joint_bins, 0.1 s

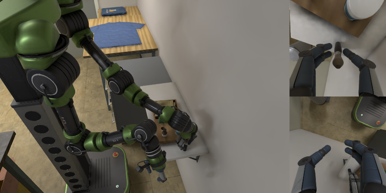R joints 21 -9 132 -26 -91 -145, 379 -389 122, 0 0 -100, -43 90 0, 35, tips 0 -27 145, 12 25 147, -12 25 147. L joints -48 46 40 -38 -71 -107, 578 -229 54, 0 0 -100, 95 30 0, 27, tips 0 22 145, 12 -22 146, -12 -22 146. Torso joints 608. Base. Camera 290 -752 904, 11 74 -67, 99 -17 -2

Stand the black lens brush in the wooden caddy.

128 128 128 128 128 128 71 128 128 128 128 128 128 128 128 128 128 128 128 128 128 128 48 128 125 127 128 130 127 128 131 127 128 128 128 128
